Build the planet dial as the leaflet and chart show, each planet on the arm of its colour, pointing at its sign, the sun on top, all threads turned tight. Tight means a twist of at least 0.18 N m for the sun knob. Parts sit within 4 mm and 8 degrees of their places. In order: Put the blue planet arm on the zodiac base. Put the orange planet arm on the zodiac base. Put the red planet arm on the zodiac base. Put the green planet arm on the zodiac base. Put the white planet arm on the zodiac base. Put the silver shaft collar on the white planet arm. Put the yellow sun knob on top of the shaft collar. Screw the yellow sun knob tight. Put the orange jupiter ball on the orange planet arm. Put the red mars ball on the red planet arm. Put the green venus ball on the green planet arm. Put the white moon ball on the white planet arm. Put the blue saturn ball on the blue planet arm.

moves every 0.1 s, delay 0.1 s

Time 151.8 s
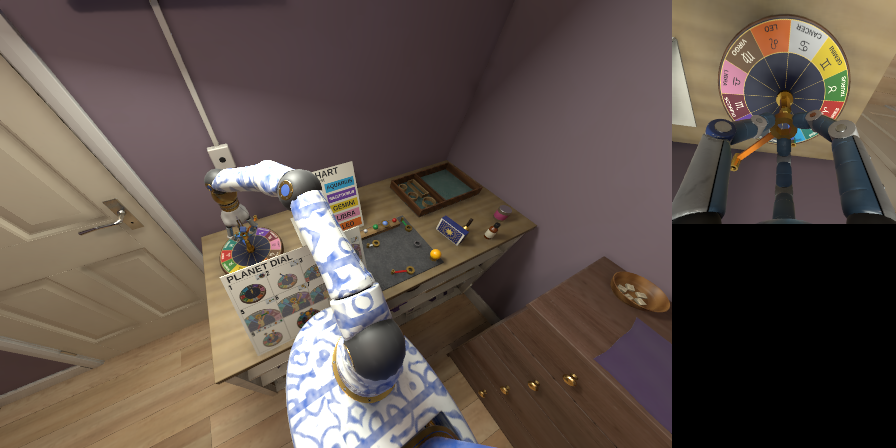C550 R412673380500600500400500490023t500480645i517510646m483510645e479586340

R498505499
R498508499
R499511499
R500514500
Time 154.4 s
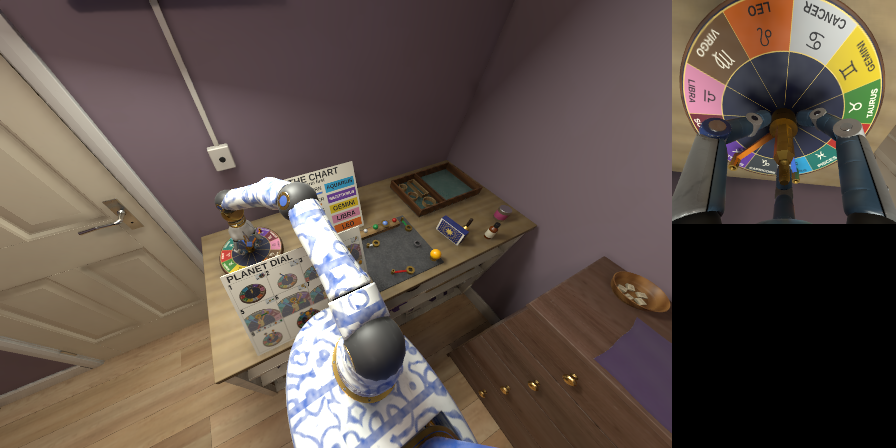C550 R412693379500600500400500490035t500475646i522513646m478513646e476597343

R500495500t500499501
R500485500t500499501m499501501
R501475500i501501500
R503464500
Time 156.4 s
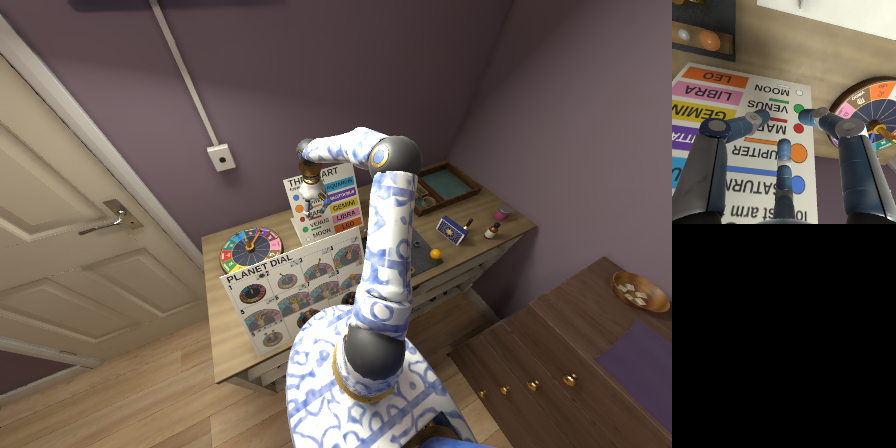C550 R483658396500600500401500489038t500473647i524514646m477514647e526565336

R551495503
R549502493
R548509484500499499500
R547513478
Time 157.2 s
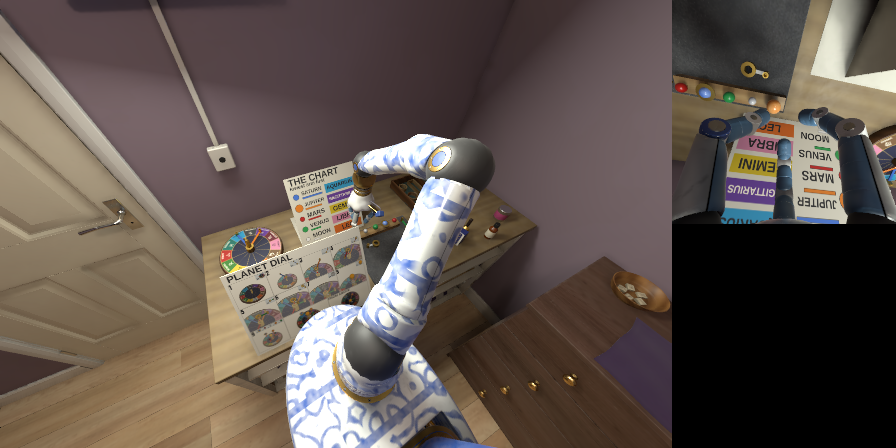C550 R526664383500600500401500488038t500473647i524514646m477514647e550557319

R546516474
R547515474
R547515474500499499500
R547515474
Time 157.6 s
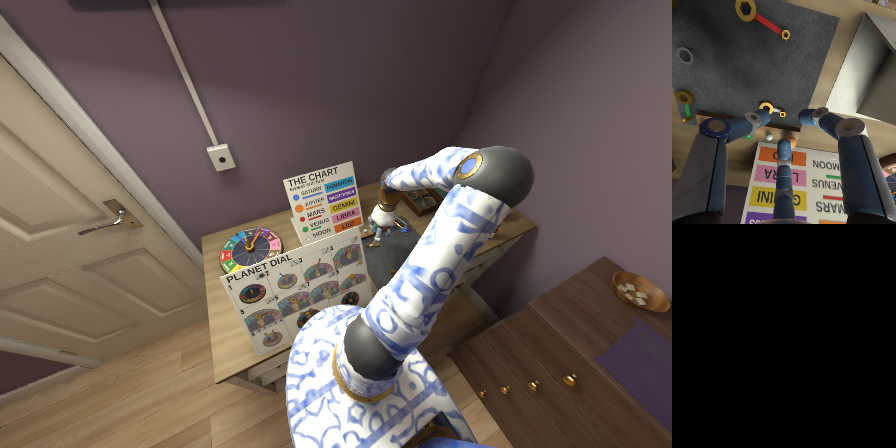C550 R544670373500600500401500488038t500473647i524514646m477514647e556556312

R547516474e522504481
R546516474
R546516475
R539519478
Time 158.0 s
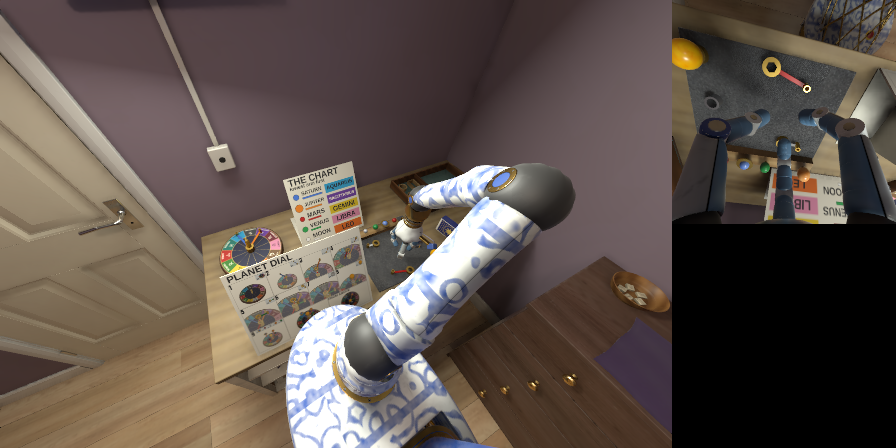C550 R565678360500600500401500487038t500473647i524514646m477514647e566559302

R530522483
R518527490
R508529496
R502523499
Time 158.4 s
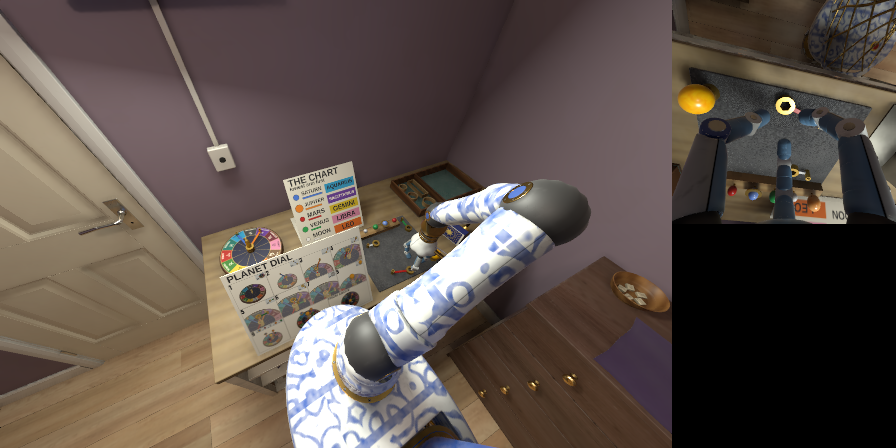C550 R574689355500600500401500487038t500473647i524514646m477514647e572564303

R500515500
R499507500
hold
R500500500
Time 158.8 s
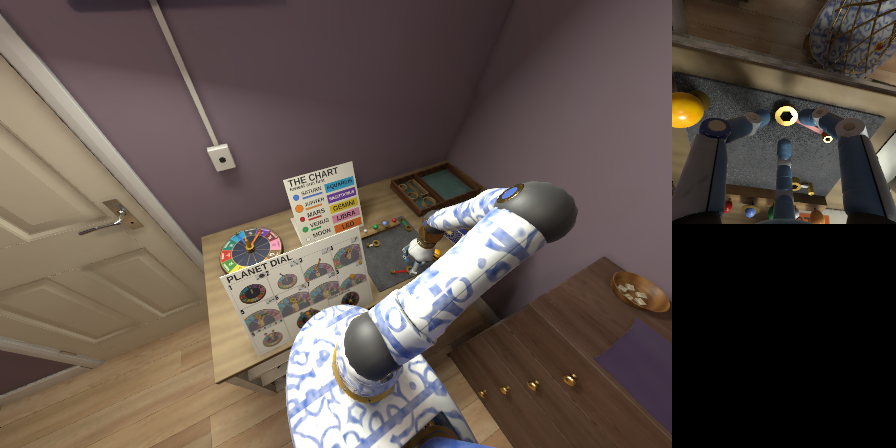C550 R574693355500600500401500487038t500473647i524514646m477514647e573566305

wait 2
R499505500500499500500
R498510500
R498514500
R499516500500499500500
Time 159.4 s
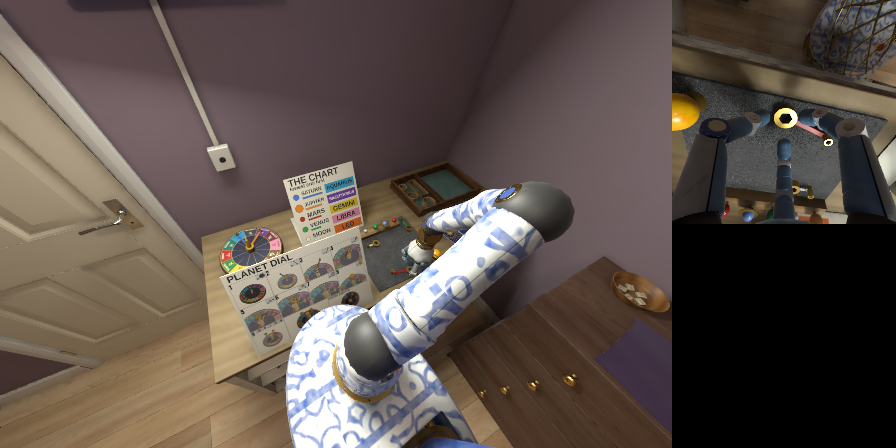C550 R574695355500600500401500486038t500473647i524514646m477514647e573568306

R499513500
R500508500
R500504500
hold
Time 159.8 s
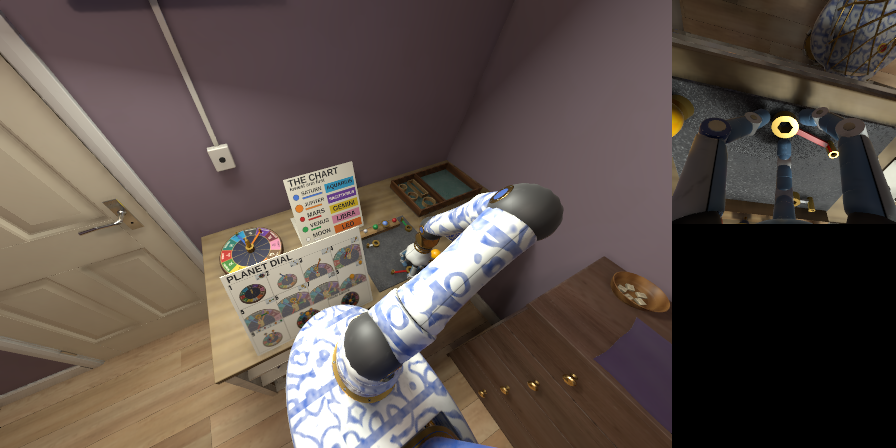C550 R574701355500600500401500485038t500473647i524514646m477514647e574571310

hold
Rt500503500i498499500m503498500
Rt500505500i496498500m505497500
Rt500505500
Rt500505500i496498500m505496500
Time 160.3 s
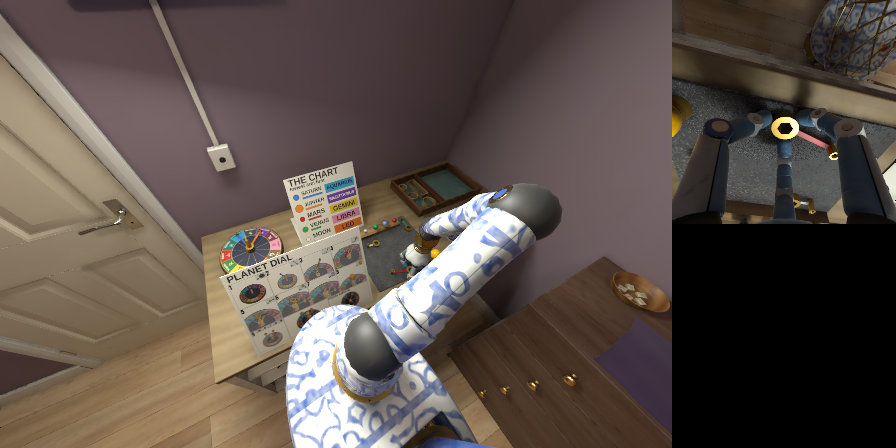C550 R574701355500600500401500485032t500477647i521513646m479513647e574571310

Rt500505500i496498500m505496500
Rt500505500i496497500m505497499
Rt500502500i499499500m503498499
Rt500511495i487492493m515491492
Rt500520489i475486484m526484483
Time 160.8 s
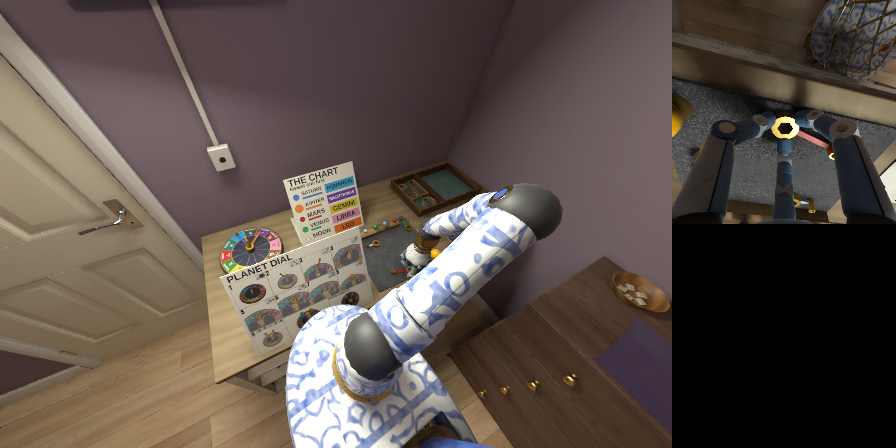C550 R574701355500600500401500485026t500481648i519511647m482511648e574571310

Rt500526484i468482477m533481475
Ri469482478
hold
hold
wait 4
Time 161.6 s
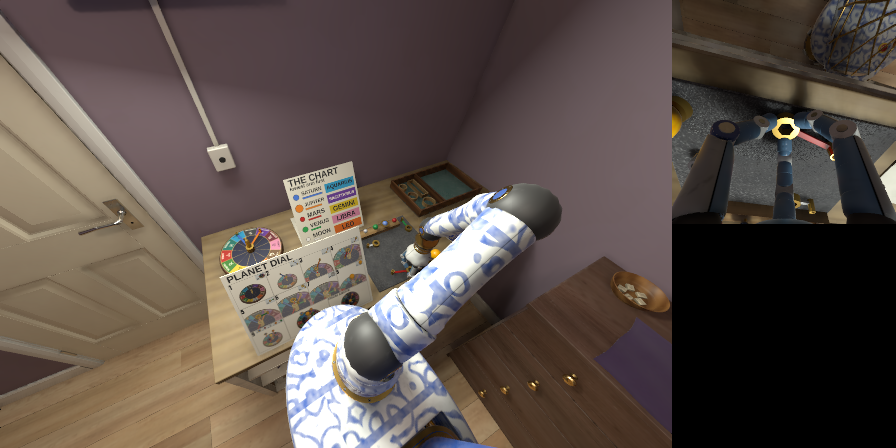C550 R574701355500600500401500485022t500483646i518511646m483511646e574571310

R500496500
R500492500
R499487500
R500484500e500492490
R500486500e500493490
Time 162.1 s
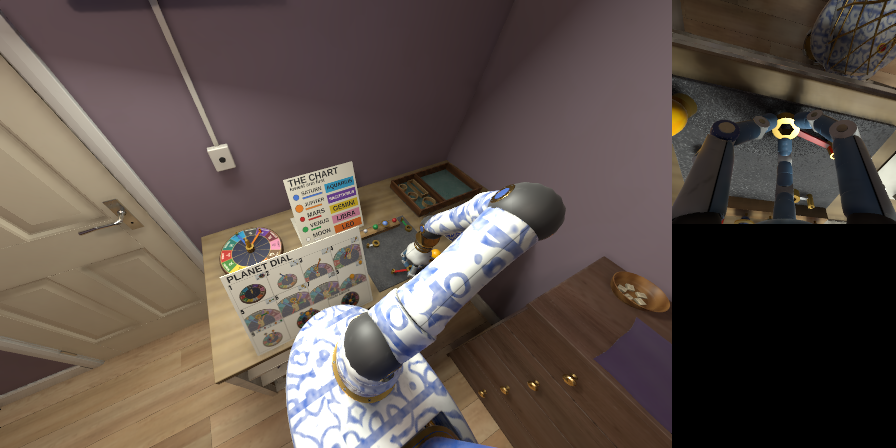C550 R573698355500600500401500485022t500483646i518511646m484511646e574569308

R500490500
R499494500
hold
hold
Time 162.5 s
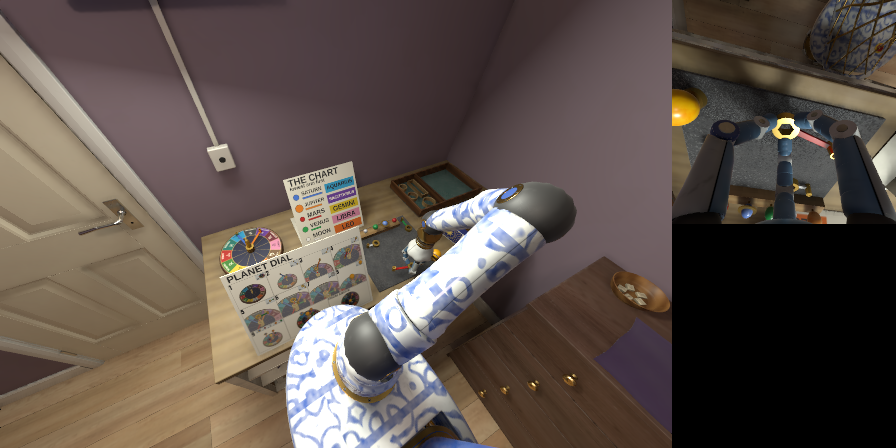C550 R573694355500600500401500485022t500483646i518511646m484511646e573567305

hold
R500492500
R500482500
R500468500
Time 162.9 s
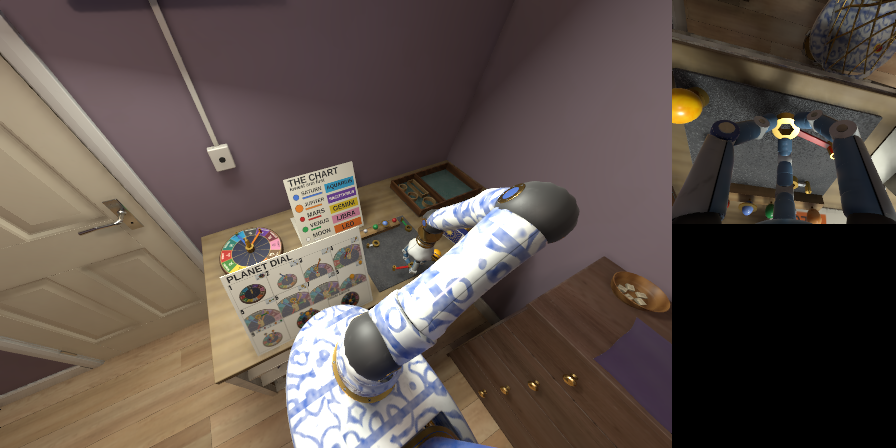C550 R573690355500600500401500485022t500483646i518511646m484511646e572565303

R500457500
R500450500
R498448501
R491453505499498501500
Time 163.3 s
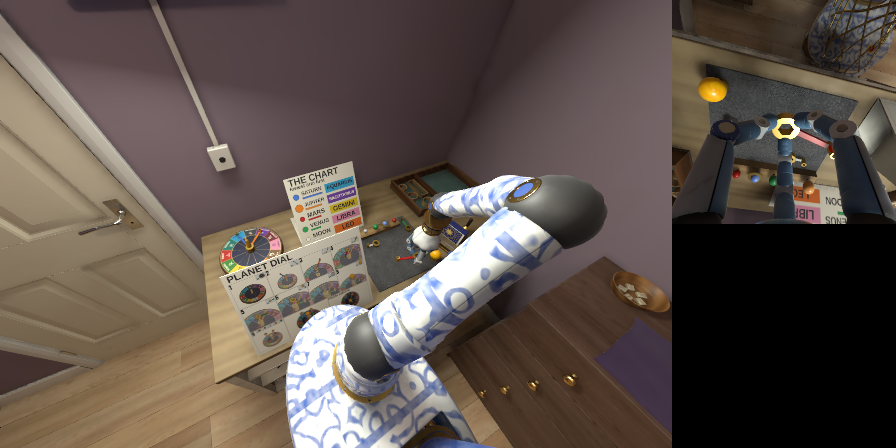C550 R573670355501600500401501485022t500483646i518511646m484511646e565554294

R482460510499496501500
R471469517500494501500e487491500
R462476522500492500500e489495508
R458480524500491500500
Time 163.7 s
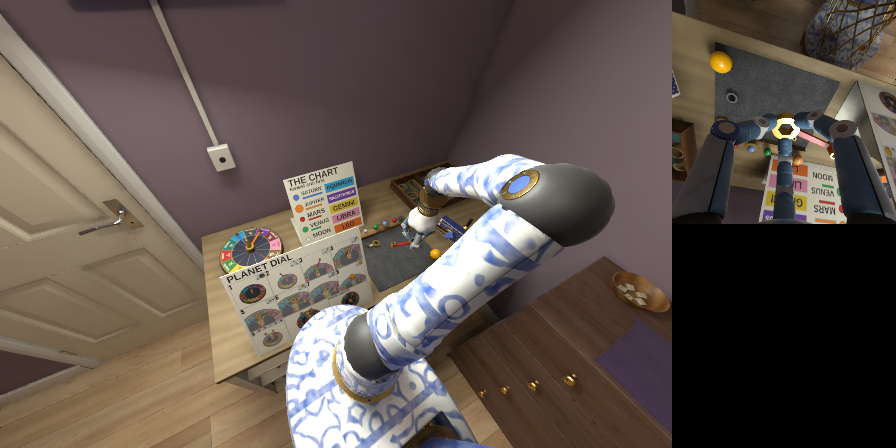C550 R562657362501600500403501477022t500483646i518511646m484511646e559550294

R456481526500490501500
R455482526500490501500
R456482525500491501500
R455482525500491501500t500523486i469482477
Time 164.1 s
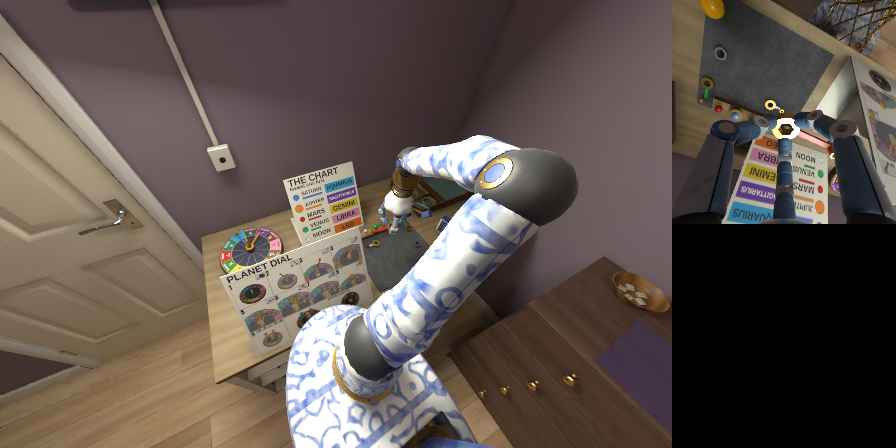C550 R546650371500600500406500465022t500483646i518511646m484511646e555549299

R456482525500490500500
R456482525500490500500
R456481525500491501500
R456481525500491501500
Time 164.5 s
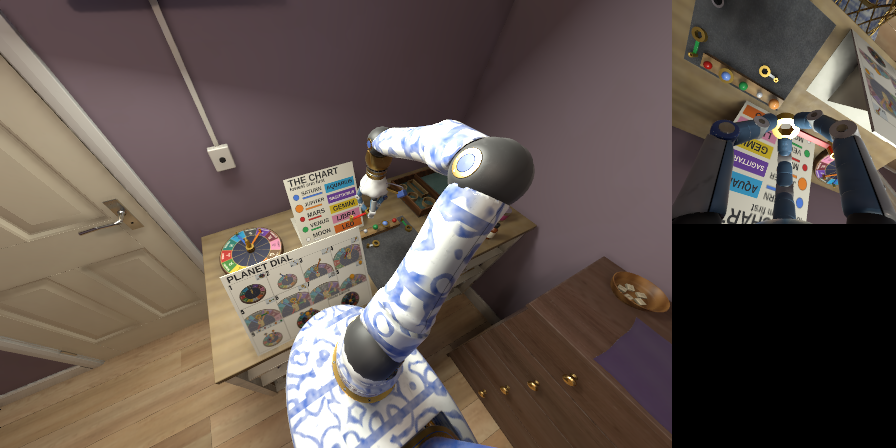C550 R527642382501600500412500453022t500483646i518511646m484511646e550551308

R456482525500491500500e487512527
R456482525501491500500
R456483524501490501500
R455488519500490501500
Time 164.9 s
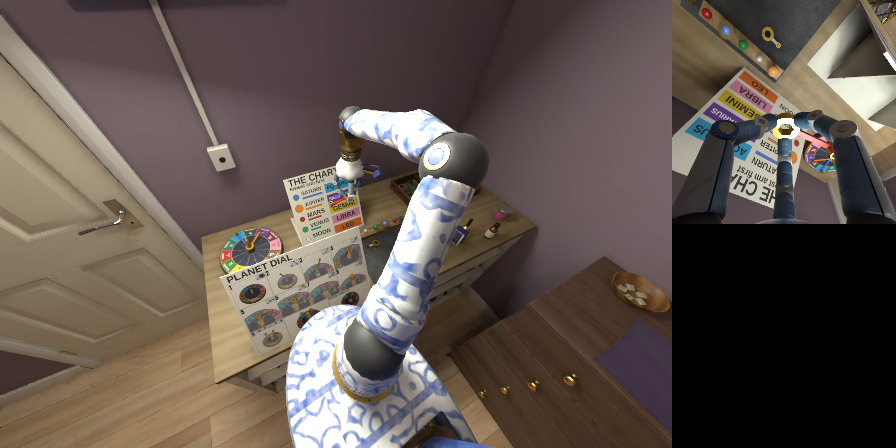C550 R509634393501600500419500441022t500483646i518511646m483511646e544556320

R455496513500491500500
R455507504501491500500
R454516495501491501500
R453521490501490501500
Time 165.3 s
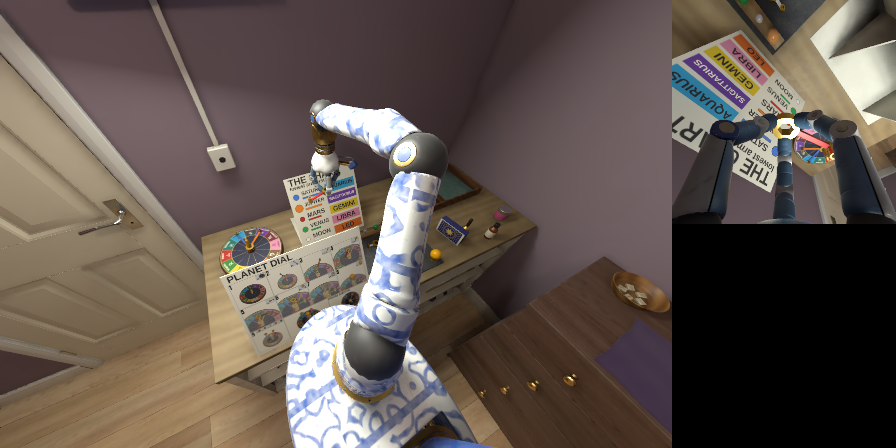C550 R490635398501600499428500430022t500483646i518511646m483511646e534561330

R453522489500490500500e482511514
R453523489500491500500
R453524489500491501500
R453524488500491501500
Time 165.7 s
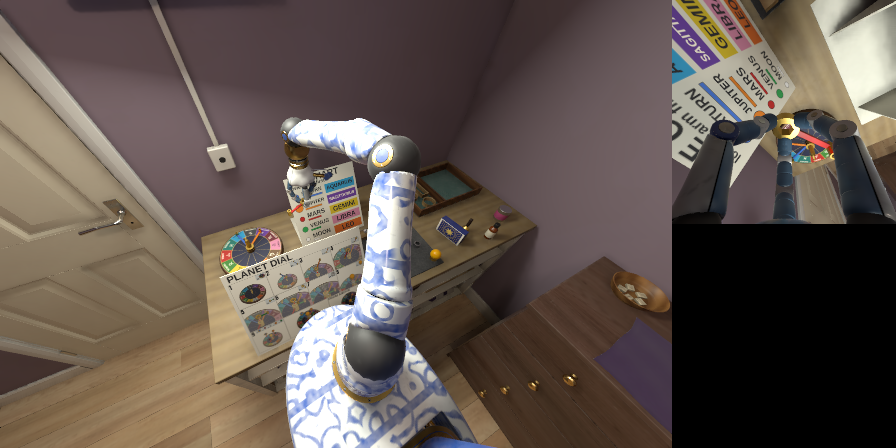C550 R470644393501600499438500421022t500483646i518511646m483511646e526565336

R453523488500491501500
R454523489501491501500
R453523489501490501500
R453523488500490500500e468521511
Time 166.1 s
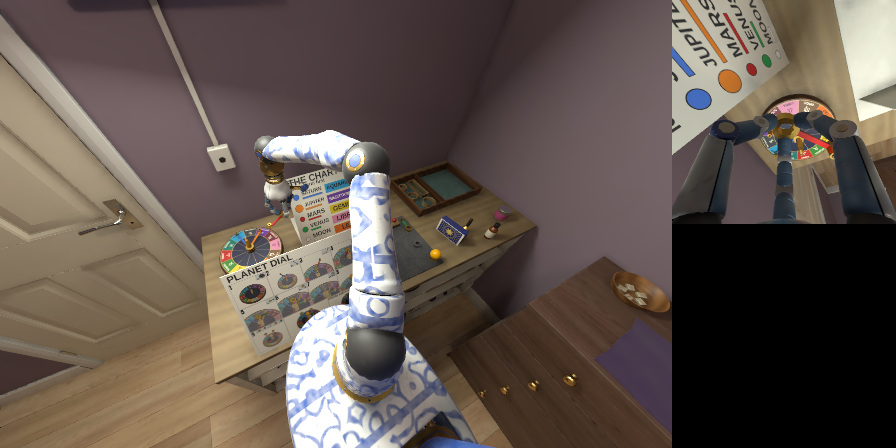C550 R450655389500600500450500413022t500483646i518511646m483511646e514571341

R453523489500491500500e467523509
R453524489501491501500e465524507
R454524488501491501500
R455522489500491501500
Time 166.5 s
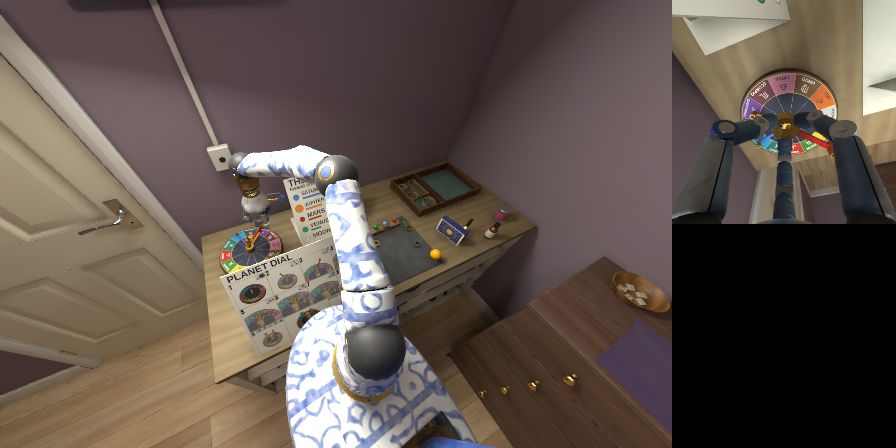C550 R427666384501600500464500407022t500483646i518511646m483511646e495583345

R459520490500492501500
R469516492501494500500
R480510495501496500500
R490504498
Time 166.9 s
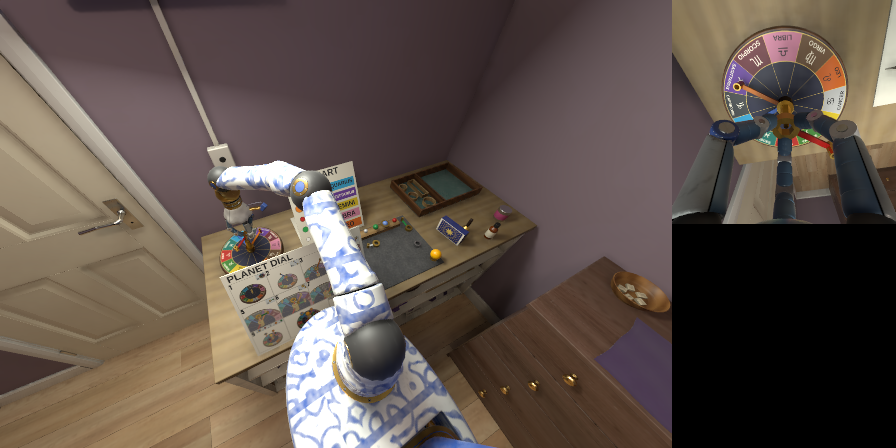C550 R414673380501600500472500404022t500483646i518511646m483511646e485590344

R497501500500499501500
hold
hold
hold
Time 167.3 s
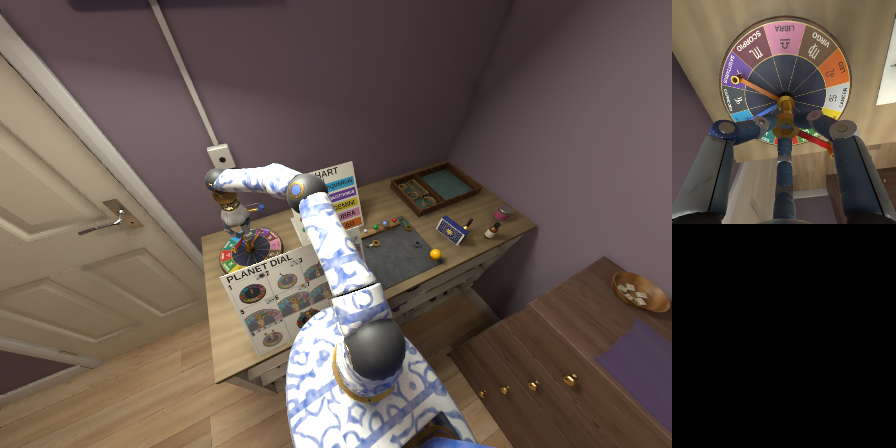C550 R412674380500600500474500403022t500483646i518511646m483511646e482592344

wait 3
R501498500
Rt500523487
R500499500
hold
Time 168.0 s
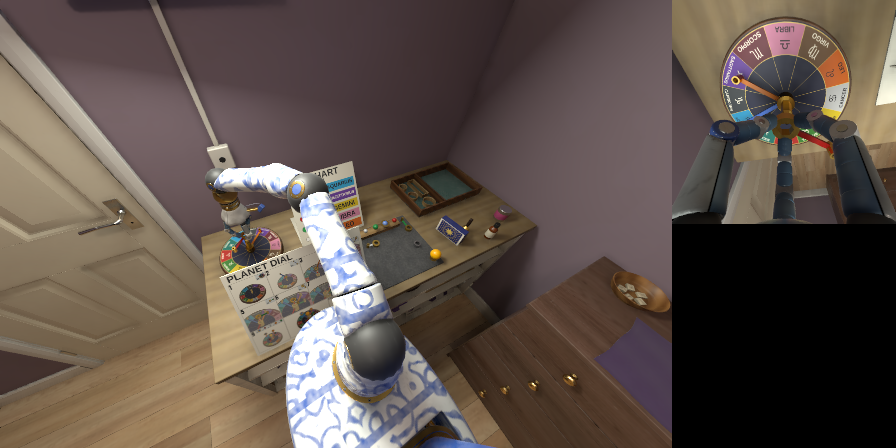C550 R413673380500600500474500403022t500483646i518511646m483511646e483591344

hold
R500500500
R499502499500499500500
R499505498
R499509498
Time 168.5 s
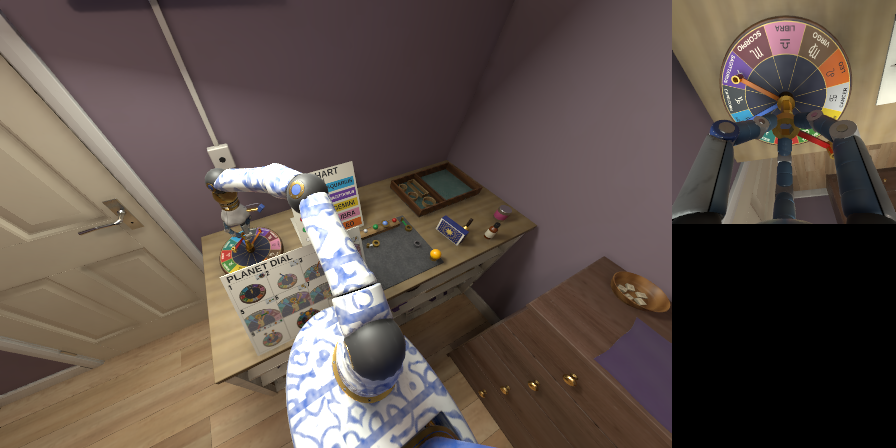C550 R412674380500600500474500403022t500483646i518511646m483511646e482592344

R499512499
R500515500
R500517500
R500519500
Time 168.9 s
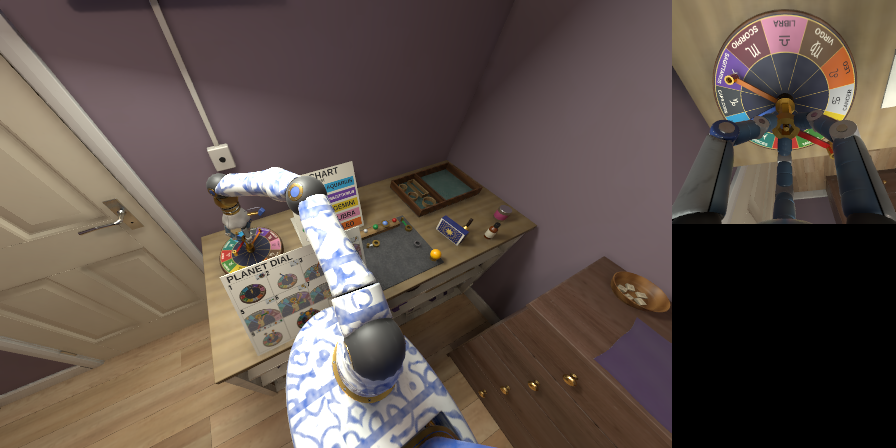C550 R412680380500600500475500403022t500483646i518511646m483511646e481595345

R500521500
R500521500
R501516500
R500509500
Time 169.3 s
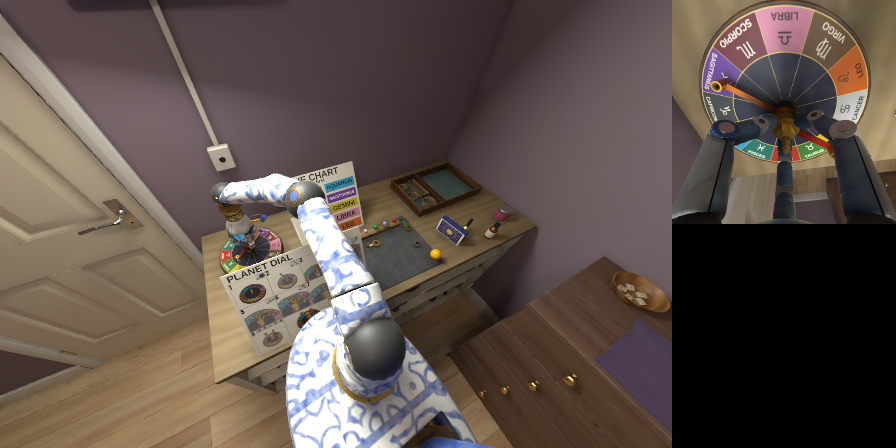C550 R412689380500600500475500403022t500483646i518511646m483511646e480599346

hold
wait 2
Rt500512494i482490490m518490490
Rt500499500i499500500m501500500
Ri501500500m499500500
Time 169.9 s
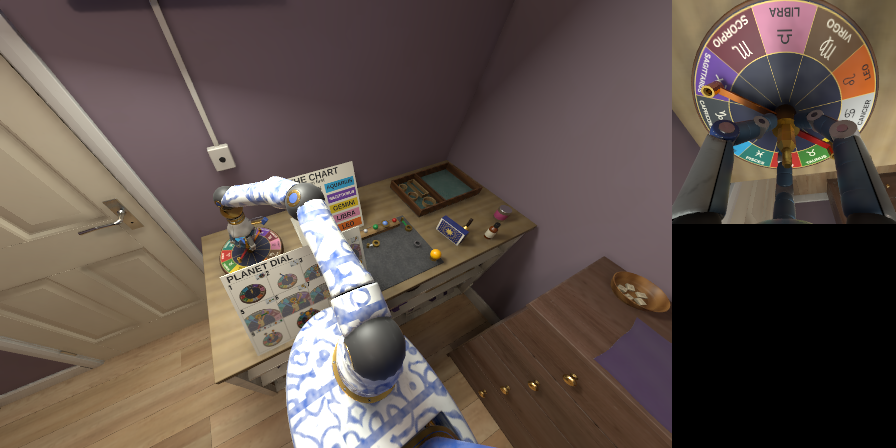C550 R412690380500600500475500403023t500482646i518511646m483511647e480600346

Rt500499500i501501500m499501500
Rt500499500i501501500m499501500
Rt500498500i501501500m498501500
Rt500493500i505502500m495502500
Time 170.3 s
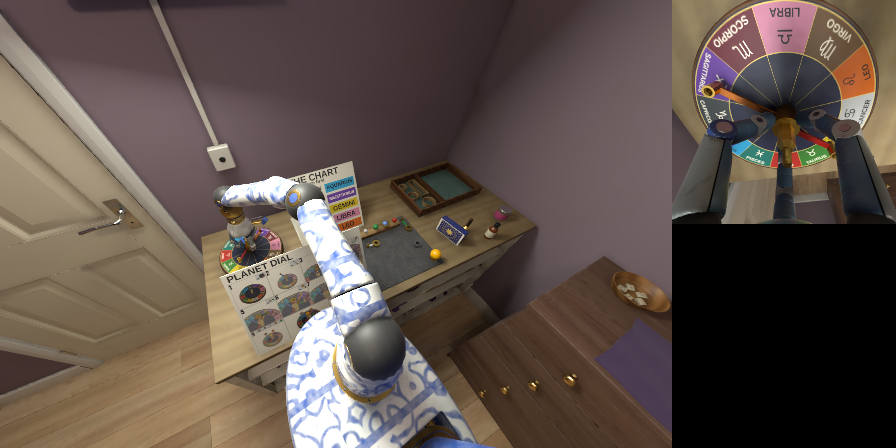C550 R412690380500600500475500403028t500480646i520513646m481512647e480600346

Rt500494500
R501500500i503501500
Ri500499500
R500499500t500499500i499499500
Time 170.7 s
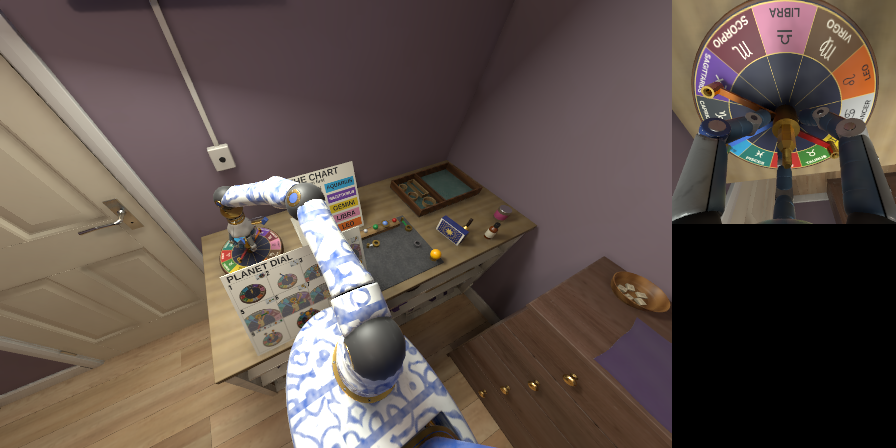C550 R412690380500600500475500403038t500474646i524514646m477514647e480600346

R500498500m500499499
R500491500e503498501
R500481500
R500470500
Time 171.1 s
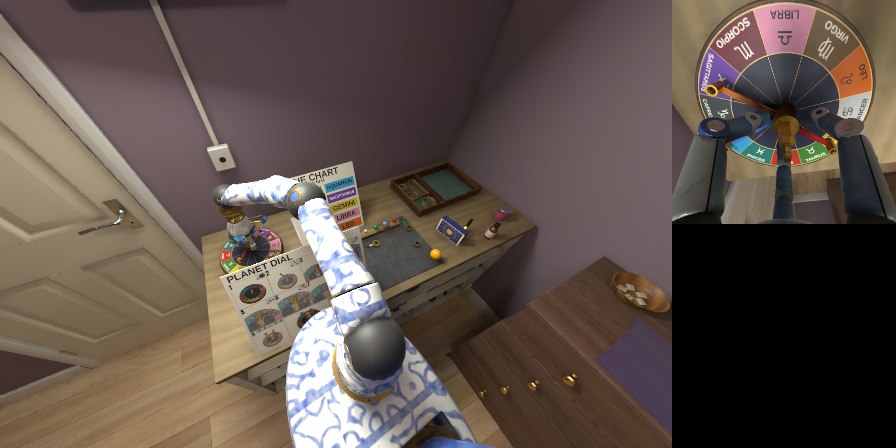C550 R412686380500600500475500403038t500473646i523513646m477513646e481598346

R501459500
R507458501
R517463503500501500500
R530474505500502500500
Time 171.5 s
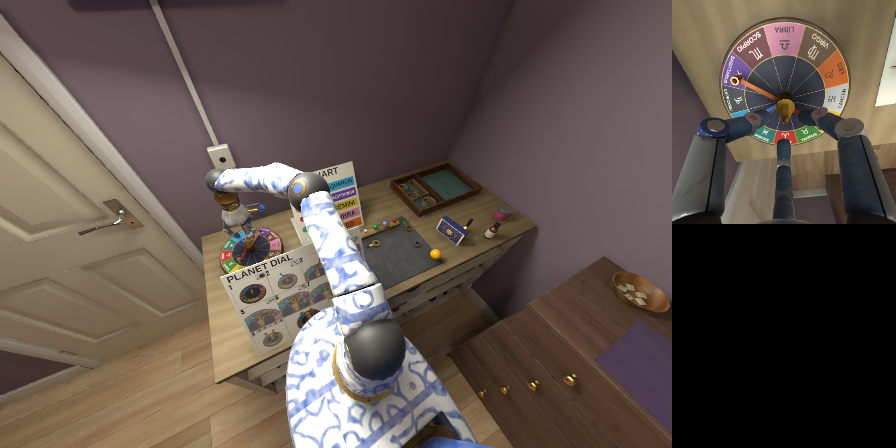C550 R415670380500600500474500403038t500473646i523513646m477513646e486588344

R542484507500504500500e538479504
R550490509499505499500
R553493510499504499500
R554494510499504500500
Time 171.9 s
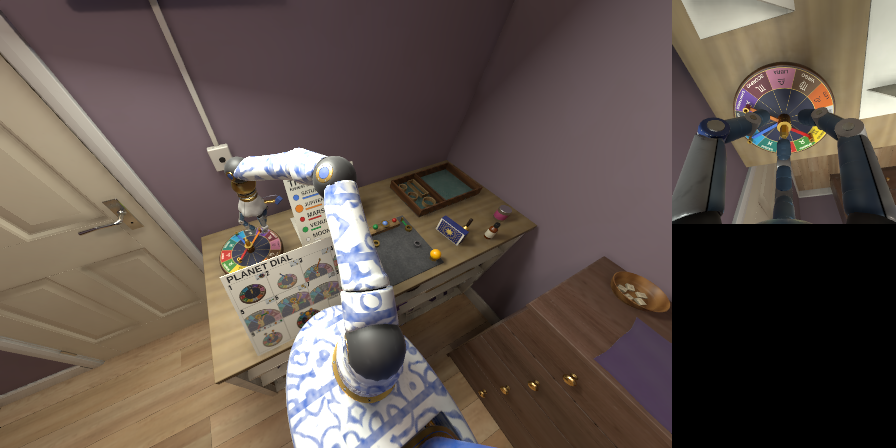C550 R435665384500600500469500405038t500473646i523513646m477513646e502579345

R555494510500505500500
R554494510500505499500
R553494510499504499500e537489493
R553494510499504499500e537491492
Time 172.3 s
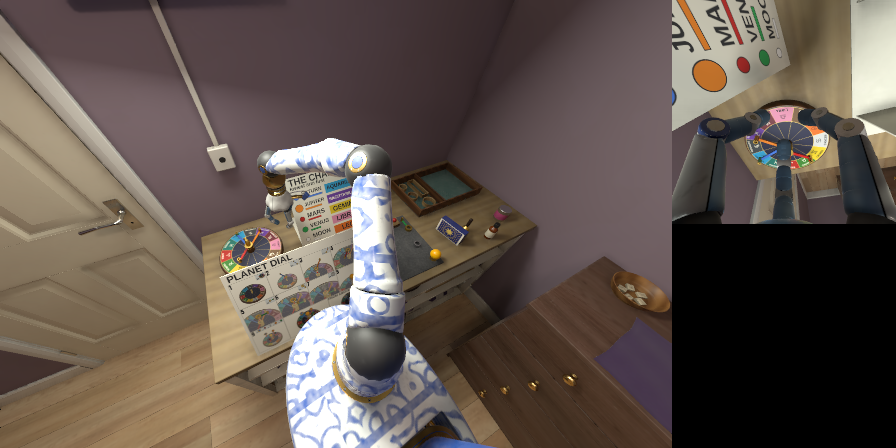C550 R455662387500600501463501407038t500473646i523513646m477513646e515573343

R554494510499505500500e535491490
R554494509500505500500e533491488
R553494509500504499500e531493488
R553495510500504499500
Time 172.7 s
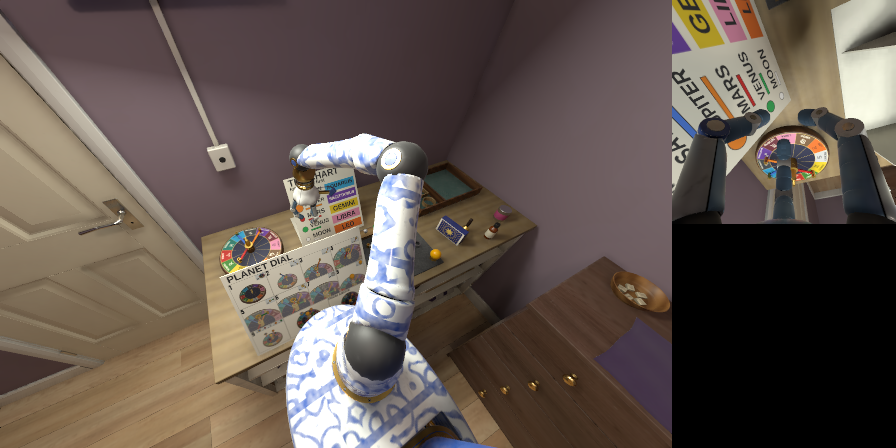C550 R478660391499600500457500410038t500473646i523513646m477513646e531569338

R553497510499505499500
R553501510500505500500
R552507510500505500500
R551514509500505499500
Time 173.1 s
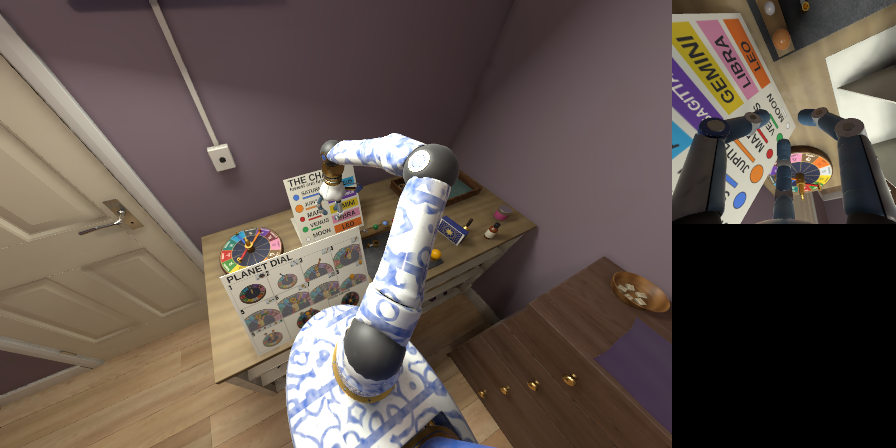C550 R500660395499600500451500413038t500473646i523513646m477513646e543568333

R550518509500504499500
R550520509500504500500e524514497
R551520509500505500500e524516498
R550521509500505499500e521515498
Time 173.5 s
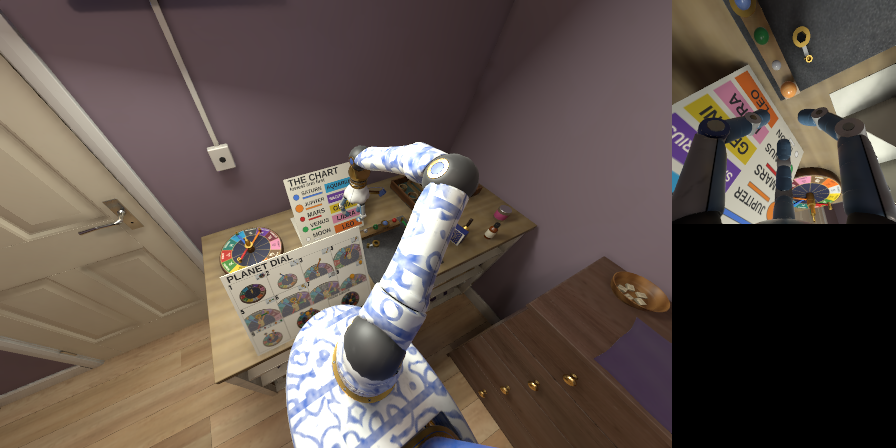C550 R524668399499600499444499417038t500473646i523513646m477513646e555573331

R549520509501505499500e519515499
R549520509501505500500
R551520509501504500500
R550521509500504499500
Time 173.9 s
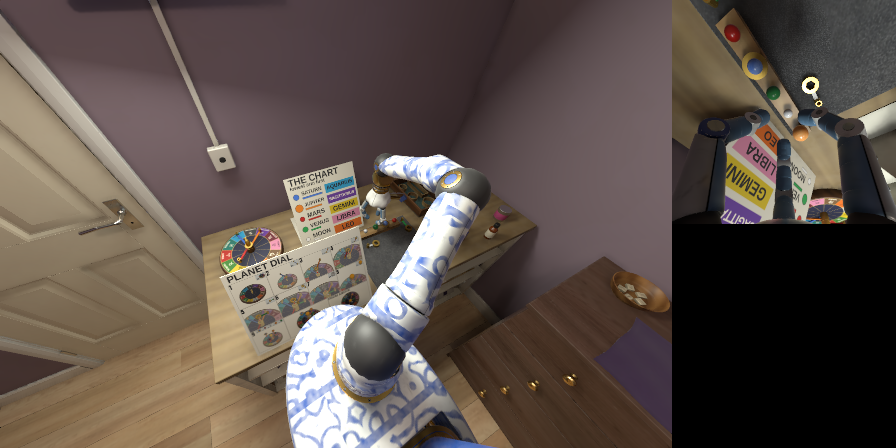C550 R545677402499600500439500421038t500473646i523513646m477513646e563581331

R550520509500505499500
R550520509501505499500
R550520509501505500500
R548520509500505500500
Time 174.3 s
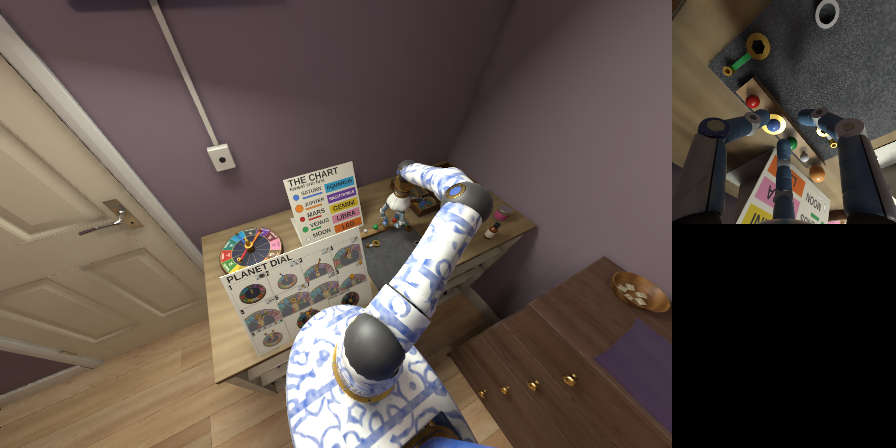C550 R564685405500600500434500425038t500473646i523513646m477513646e567588331

R546519509500504499500e510532504
R539516507501503499500e507526503
R528512504501503499500e504518502
R516506503e501510502
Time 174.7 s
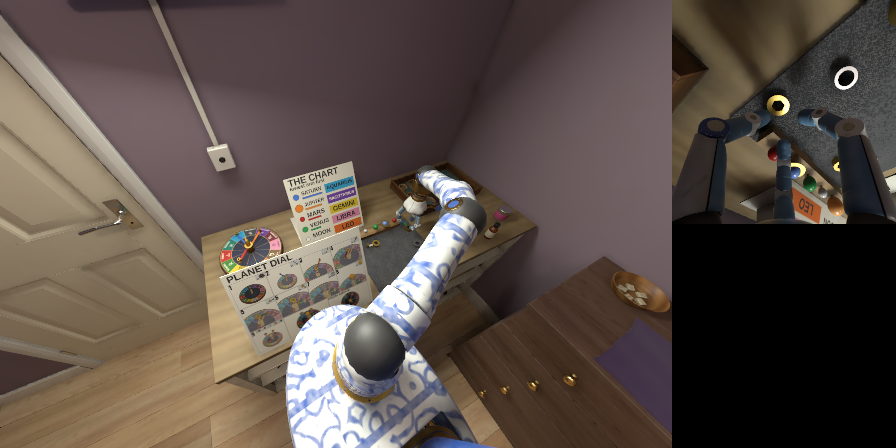C550 R583693408500600499430499429038t500473646i523513646m477513646e572602333

hold
hold
R500500500
R500500500
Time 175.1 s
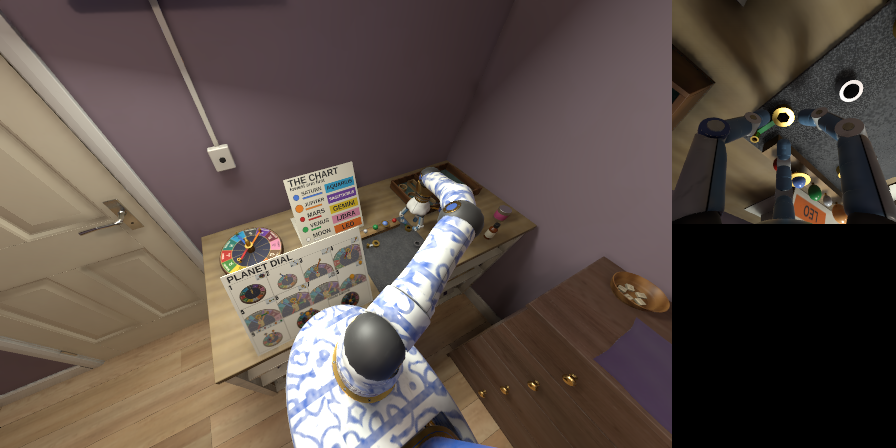C550 R585693409500600500430500429038t500473646i523513646m477513646e572603334

hold
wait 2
R499505501
R498510501
R497515501500501500500
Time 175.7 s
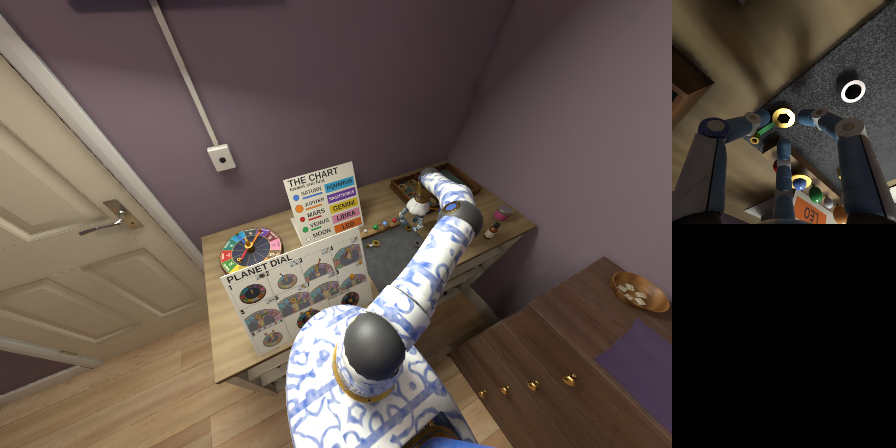C550 R584696409500600500430500429038t500473646i523513646m477513646e571605334

R497516501
R498514501
R499509501
R500504500
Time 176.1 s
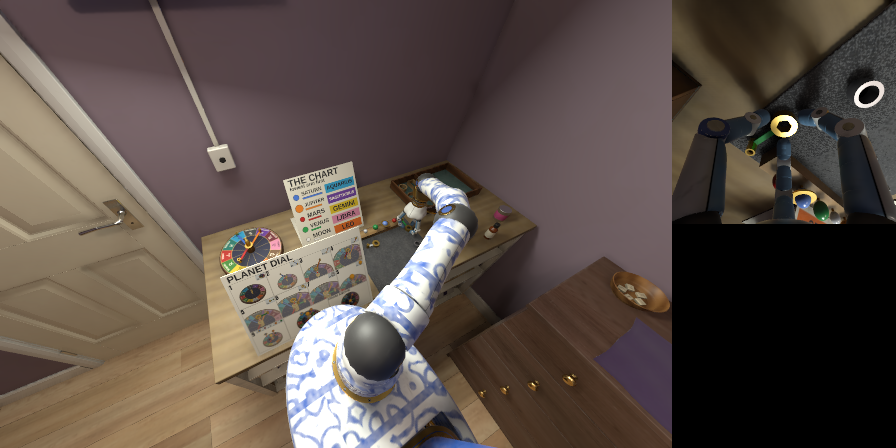C550 R584701409500600500429500430037t500473646i523513646m477513646e571608335

Rm499500501
hold
R500502500t500502500i498499500m500499501
Rt500504500i496498500m503497500
Rm503497500
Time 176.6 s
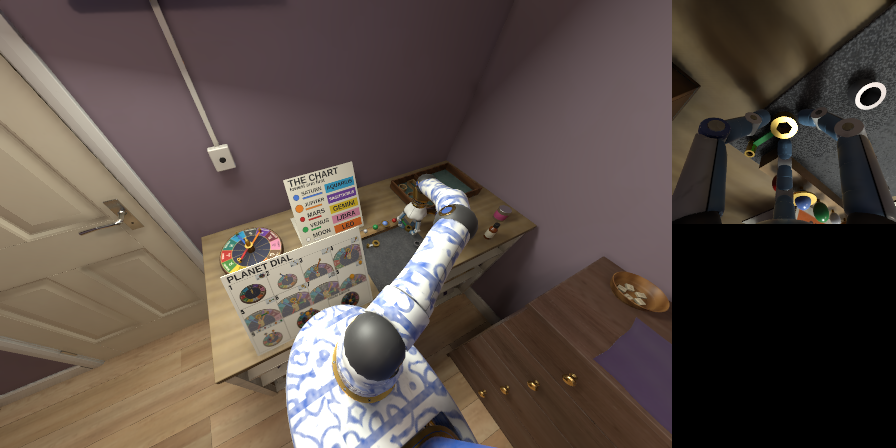C550 R584701409500600500429500430034t500475646i522512646m479513646e571608335

Rt500504500i496498500m503497500
Rt500504500i496498500m503497500
Rt500504500i496498500m503497500
Rt500499500i495497500m499500500
Rt500505498i493496497m506496497
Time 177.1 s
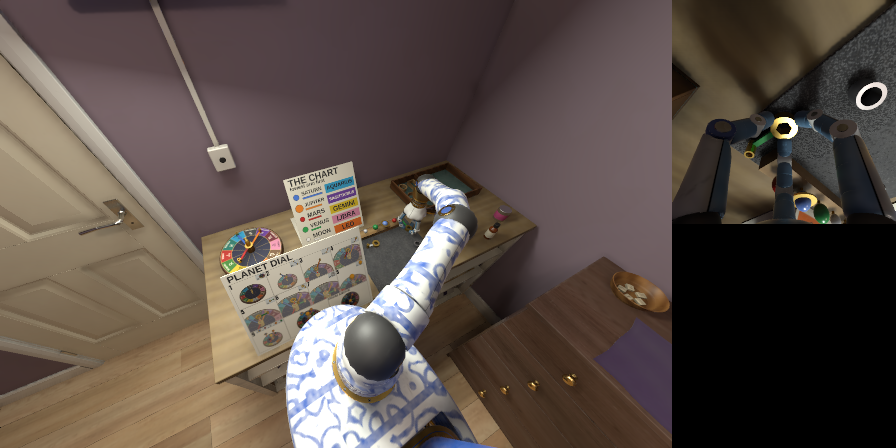C550 R584701409500600500429500430027t500479647i519511647m482511647e571608335

Rt500515493i481489489m519488489
Rt500523488i473484481m528483481
Rt500518491i478487486m523487486
hold
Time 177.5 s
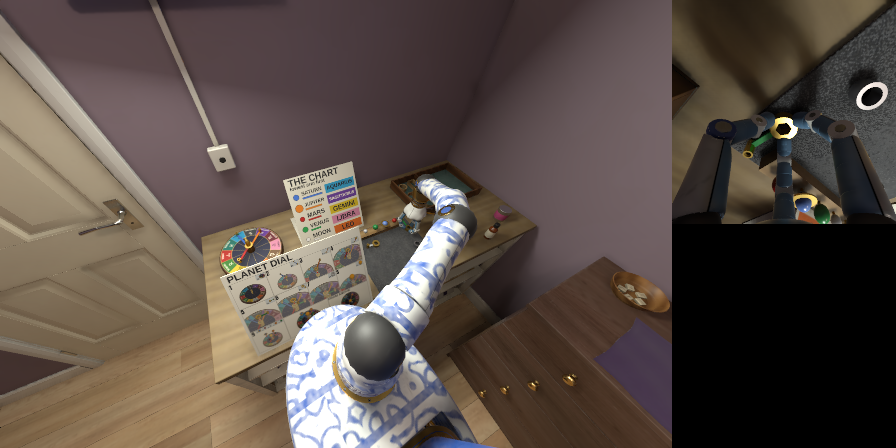C550 R584702409500600500429500430023t500480646i517509646m483510646e571608335

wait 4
R500499500
R500496500
R500492500
R500487500
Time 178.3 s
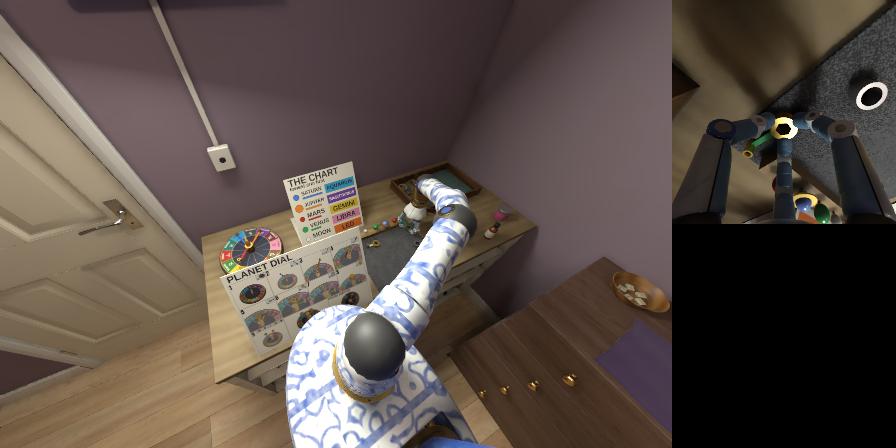C550 R584701409501600500429500430023t500480646i517510646m483510646e571607335

R500484500
R500485500
R500489500t500520490i476486484m525485484
R500494500t500522488i473484481m527483481
